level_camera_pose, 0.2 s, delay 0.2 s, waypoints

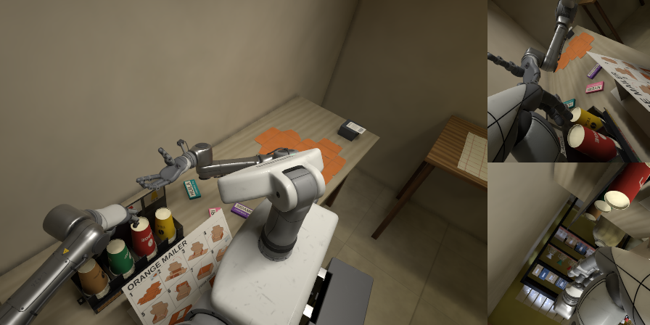R -220 712 693, -48 -72 -51, -42 70 -58, 104, tips 9 -10 133, 25 112 135, 6 112 136, -11 113 132. L -279 821 502, -10 98 14, -60 5 -80, 78, tips 11 -4 134, 26 -98 136, 7 -98 135, -10 -44 71. Base. Camera 1164, 9 69 72, 99 -12 0
R445678423452428449458570442104t500500500i500500500m500500500r500500500 L430705376490598514440505420078t500500500i500500500m500500500r500500500 B500500500

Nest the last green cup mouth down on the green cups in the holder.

done
